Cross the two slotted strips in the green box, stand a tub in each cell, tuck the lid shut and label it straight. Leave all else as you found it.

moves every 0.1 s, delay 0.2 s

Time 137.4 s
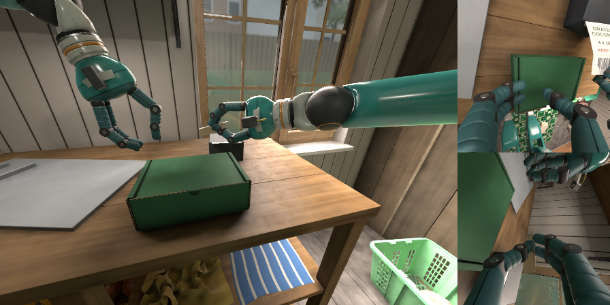C523 R490520342413522544480402510000t500494644i512507646m488506646e609495287 L456523326536593508590463524026t500522645i512479647m488480646e390456263 E489523

R484500456498498500500
R487500464499498499500
R491500474499498499500
R495500486
hold
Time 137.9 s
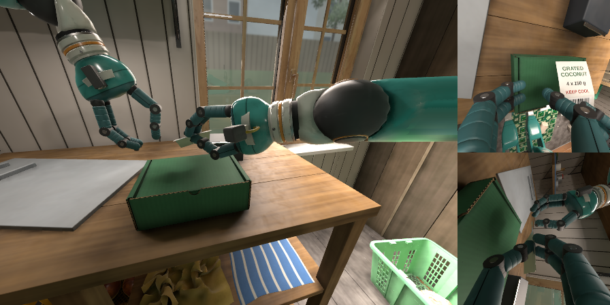C523 R483520321412523541480403512000t500494644i512507646m488506646e609501284 L456522326536593508590463524026t500522645i512479647m488480646e390455263 E489523

hold
hold
R500503500499500502500
R500505500497501504500
R500507501495503506500
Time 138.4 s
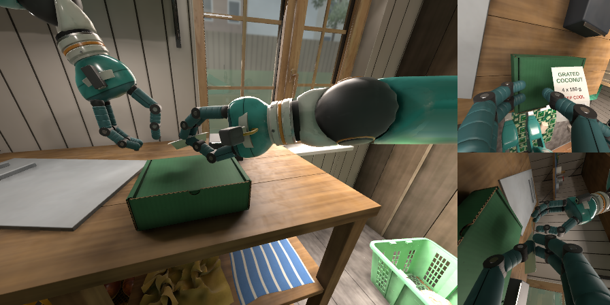C523 R482520317411524540480403512000t500494644i512507646m488506646e608501284 L456523326536593508590463524026t500522645i512479647m488480646e390455263 E489523

R500508501495504507500
R500510500494504507500 L501500500
R500510499493503507500 L503500501
R500509499493503506500 L506501502
R500509499493503504500 L510503504
